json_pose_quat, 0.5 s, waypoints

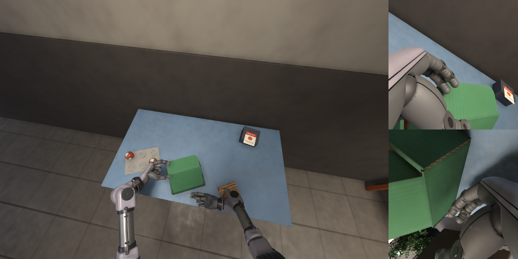R 291 -30 85, 22 90 37, 35 28 -89, 50, tips 15 14 124, 23 79 126, 5 80 125, -11 40 66, -27 37 59. L 427 81 259, -11 -92 -38, -98 3 21, 50, tips 14 -15 124, 23 -79 125, 5 -79 126, -11 -40 66, -27 -37 59. Base. Head -12 60. Camera 225 -14 978, 49 -10 -87, -21 -98 0
{"right": {"position": [0.291, -0.030, 0.085], "rotation": [0.800, -0.561, -0.008, -0.210], "gripper": 0.050, "thumb": [0.015, 0.014, 0.124], "index": [0.023, 0.079, 0.126], "middle": [0.005, 0.080, 0.125], "ring": [-0.011, 0.040, 0.066], "little": [-0.027, 0.037, 0.059]}, "left": {"position": [0.427, 0.081, 0.259], "rotation": [0.455, 0.619, -0.554, 0.321], "gripper": 0.050, "thumb": [0.014, -0.015, 0.124], "index": [0.023, -0.079, 0.125], "middle": [0.005, -0.079, 0.126], "ring": [-0.011, -0.040, 0.066], "little": [-0.027, -0.037, 0.059]}, "base": [0.000, 0.000, 0.000], "head": [-0.208, 1.046]}

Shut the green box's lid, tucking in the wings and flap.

{"right": {"position": [0.306, -0.031, 0.085], "rotation": [0.799, -0.563, -0.009, -0.210], "ring": [-0.011, 0.040, 0.065], "little": [-0.027, 0.037, 0.060]}, "left": {"position": [0.429, 0.081, 0.252], "rotation": [0.445, 0.614, -0.562, 0.330], "thumb": [0.015, -0.014, 0.124], "index": [0.023, -0.080, 0.125], "ring": [-0.011, -0.040, 0.065]}}
